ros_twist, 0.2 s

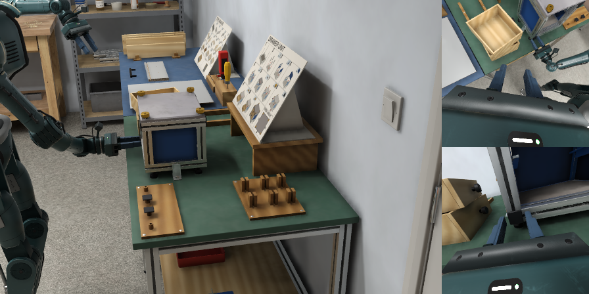R 501 36 859, 100 1 1, 1 -100 1, 41. L 353 323 1152, 49 -41 -77, -64 -77 0, 38. Base. Camera 476 -1816 1641, 17 90 -41, 98 -19 -2

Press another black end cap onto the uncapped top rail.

right_twist: {linear: {x: -0.071, y: -0.026, z: 0.001}, angular: {x: 0.01, y: 0.10, z: 0.00}}
right_gripper: {position: 0.041}
left_twist: {linear: {x: 0.000, y: 0.000, z: 0.000}, angular: {x: 0.00, y: 0.00, z: 0.00}}
left_gripper: {position: 0.038}
cmd_vel: {linear: {x: 0.000, y: 0.000}, angular: {z: 0.00}}
